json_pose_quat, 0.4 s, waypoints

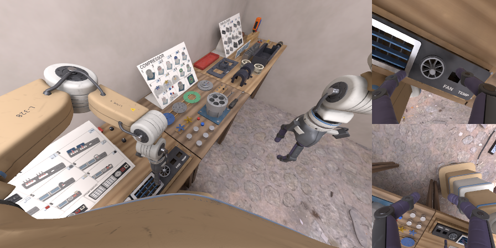R 296 -303 250, 0 0 -100, -98 21 0, 50, tips 0 -34 146, 0 33 146. L 245 121 73, 1 1 -100, 99 -11 1, 91, tips 0 48 146, 0 -59 146. Base. Camera 89 4 646, 58 5 -81, 8 -100 0
{"right": {"position": [0.296, -0.303, 0.250], "rotation": [0.001, -0.629, 0.777, 0.002], "gripper": 0.050, "thumb": [0.000, -0.034, 0.146], "index": [0.000, 0.033, 0.146]}, "left": {"position": [0.245, 0.121, 0.073], "rotation": [0.000, -0.746, -0.666, -0.004], "gripper": 0.091, "thumb": [0.000, 0.048, 0.146], "index": [0.000, -0.059, 0.146]}, "base": [0.000, 0.000, 0.000]}

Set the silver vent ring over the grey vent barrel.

{"right": {"position": [0.297, -0.302, 0.250], "rotation": [0.000, -0.629, 0.777, 0.001], "gripper": 0.051}, "left": {"position": [0.351, 0.218, 0.087], "rotation": [0.001, -0.715, -0.699, 0.003], "gripper": 0.080, "index": [0.000, -0.048, 0.146]}}
